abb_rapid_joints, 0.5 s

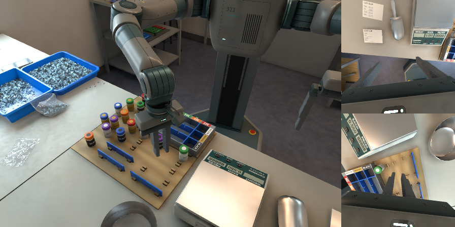R joints 97 19 -103 67 -79 83 -4, 738 -123 114, -1 0 -100, 77 -64 -1, 22. L joints 106 49 -93 98 -78 97 -130, 608 310 237, 0 0 -100, 0 -100 0, 128. Torso joints 598. Base. Camera 1166 76 689, -69 -27 -67, -36 93 0
T_ROB_R: MoveAbsJ [97.4,18.8,-102.9,67.2,-79.0,83.1,-3.5], vmax, fine, tool0;
T_ROB_R: g_MoveTo 22.2;
T_ROB_L: MoveAbsJ [106.2,49.2,-93.1,98.3,-78.3,97.4,-130.4], vmax, fine, tool0;
T_ROB_L: g_MoveTo 128.0;
Set_torso [597.6];
Set_base [0.0,0.0,0.0];

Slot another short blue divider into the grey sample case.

T_ROB_R: MoveAbsJ [92.8,9.0,-101.1,37.3,-80.0,85.5,-47.7], vmax, fine, tool0;
Set_base [0.0,0.1,0.0];
